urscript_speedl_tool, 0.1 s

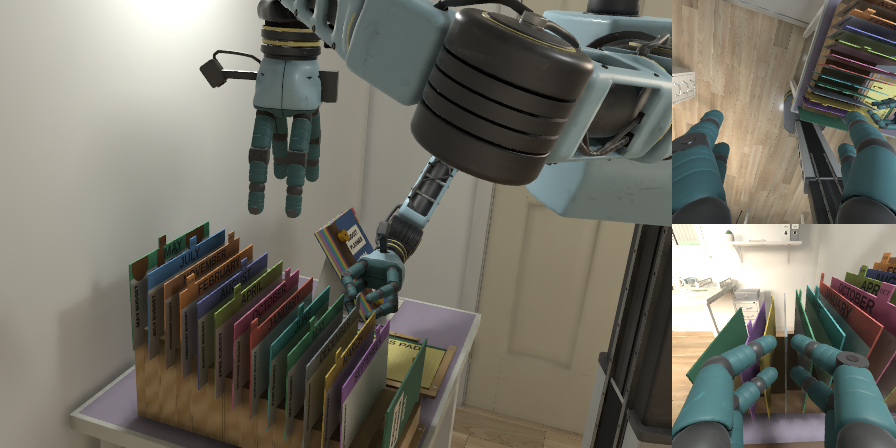R 71 486 987, -35 20 -91, -93 0 36, 13, tips 18 -15 131, 19 14 131, -19 14 131, -19 -15 131. L -41 202 686, 0 100 0, 11 0 99, 112, tips 19 66 131, 19 -66 131, -19 -66 131, -19 66 131. Base. Camera 663, 2 33 94, 100 -6 0

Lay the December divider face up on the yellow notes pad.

speedl(in_tool([-0.036, -0.001, 0.032, 0.00, 0.00, 0.00]), a=5) # right
rq_move(226) # right
set_thumb([0.000, 0.000, 0.000]) # right
set_index([0.000, 0.000, 0.000]) # right
set_middle([0.000, 0.000, 0.000]) # right
set_ring([0.000, 0.000, 0.000]) # right
speedl(in_tool([0.000, 0.000, 0.000, 0.00, 0.00, 0.00]), a=5) # left
rq_move(0) # left
set_thumb([0.000, 0.000, 0.000]) # left
set_index([0.000, 0.000, 0.000]) # left
set_middle([0.000, 0.000, 0.000]) # left
set_ring([0.000, 0.000, 0.000]) # left
set_base([0.000, 0.000, 0.00])
